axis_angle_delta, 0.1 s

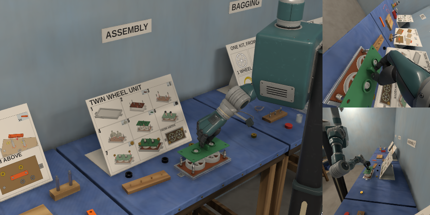R 318 -50 95, 32 -13 -94, 39 92 1, 0, tips 15 37 124, 16 56 125, 7 45 63, -10 42 56, -22 41 51. Base. Camera -258 1300 980, 44 -78 -45, -87 -50 1

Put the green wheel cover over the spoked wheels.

position: 0.0 0.0 -0.3; rotation: -0.03 0.06 1.00 0.4; gripper: 0.0; thumb: 0.2 1.8 -0.7; index: 0.3 -1.6 -0.7; middle: 0.0 -0.1 0.0; ring: -0.1 0.0 0.0; little: 0.0 0.0 0.0
base: 0.0 0.0 0.0
